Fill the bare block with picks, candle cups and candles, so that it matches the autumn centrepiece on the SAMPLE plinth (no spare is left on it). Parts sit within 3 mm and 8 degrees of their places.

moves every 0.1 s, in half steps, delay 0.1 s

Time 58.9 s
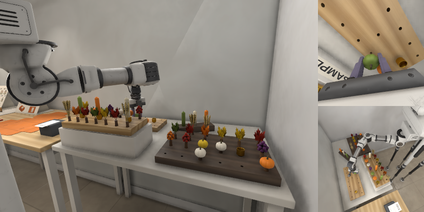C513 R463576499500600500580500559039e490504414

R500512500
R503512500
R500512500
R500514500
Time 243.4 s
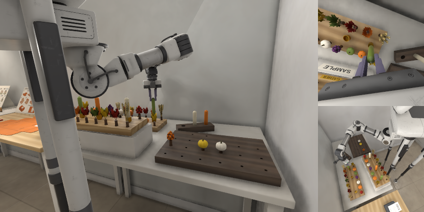C513 R490549503500600500599500512021e523480419

R499512501
R500512500
R499512499
R500512500
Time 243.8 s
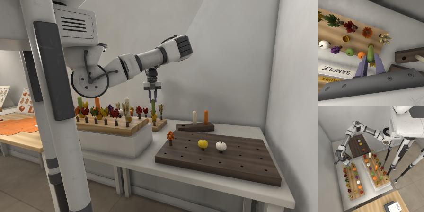C513 R490551503500600500599500512021e523481420

R499512501
R499512501
R500512500
R500512500
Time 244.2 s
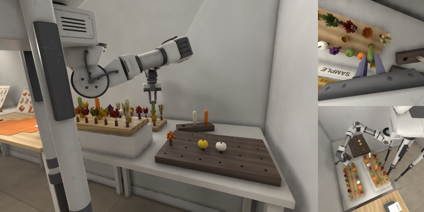C513 R489554503500600500599500512021e524482420

R500512500
R500512500
R500512500
R500512500
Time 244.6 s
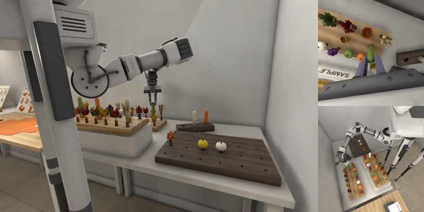C513 R489556503500600500599500512021e524484421

R500512500
R500512500
R500512500
hold
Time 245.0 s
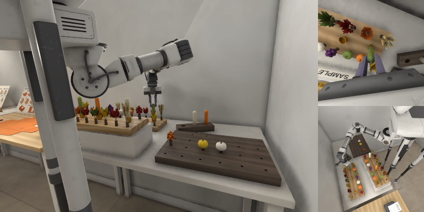C513 R490559503500600500599500512021e524485421

hold
hold
R500502500500500500519
hold
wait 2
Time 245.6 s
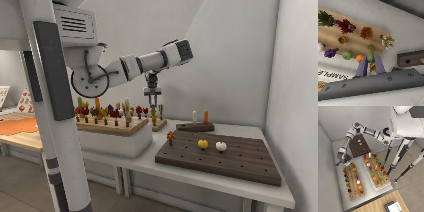C513 R490560503500600500599500512021e524485421

hold
hold
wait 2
R500492500
R500478500
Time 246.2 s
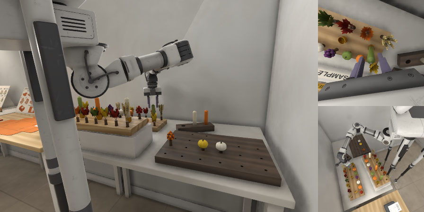C513 R490560503500600500599500512040e524485421

R510460498
R528446494
R556444485
R585454476
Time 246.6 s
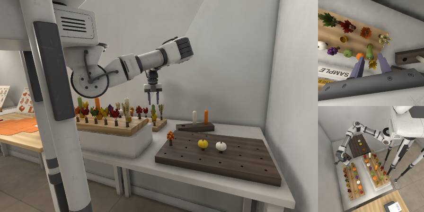C513 R492553503500600500599500512040e524482419

R606472469
R614484469
R617494469
R617500469
